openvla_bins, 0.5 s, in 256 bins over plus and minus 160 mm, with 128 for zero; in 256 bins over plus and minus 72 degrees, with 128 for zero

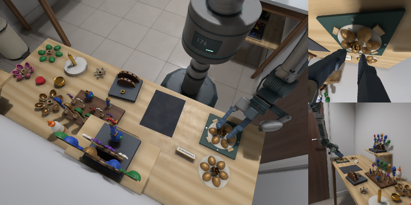R 291 125 664, -54 76 36, 68 65 -34, 36. Base. Camera 699, 3 -45 -89

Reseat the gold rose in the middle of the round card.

128 135 143 128 128 128 102 128 128 128
